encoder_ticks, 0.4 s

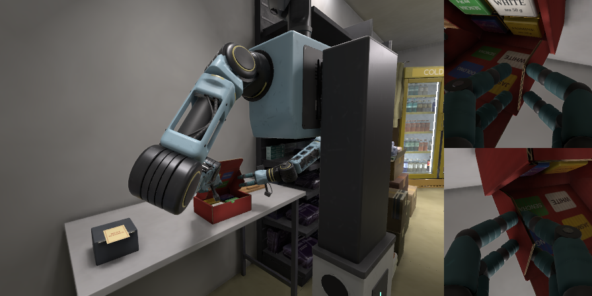R joints 27 55 -92 115 -65 -47 33, 413 -100 130, 85 44 -27, -41 90 17, 0, tips 18 -7 131, 19 8 132, -19 9 131, -19 -6 131. L joints -21 44 -31 129 -4 -29 -40, 395 98 158, 73 -47 -49, 37 88 -29, 15, tips 19 16 131, 19 -14 131, -19 -15 131, -19 14 131. Torso joints 828. Base. Camera -292 536 398, 80 -59 -11, -60 -80 -3
2351,2676,1005,3351,1306,1514,2428,0,18,-7,131,19,8,132,-19,9,131,-19,-6,131,1810,2548,1693,3520,1998,1721,1592,15,19,16,131,19,-14,131,-19,-15,131,-19,14,131,828,0,0,2048

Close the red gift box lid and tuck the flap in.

2352,2674,1006,3346,1300,1516,2436,0,18,1,128,19,-9,124,-19,-8,122,-19,3,127,1766,2767,1753,3567,1967,1836,1580,12,19,15,131,19,-14,131,-19,-14,131,-19,15,130,828,0,0,2048
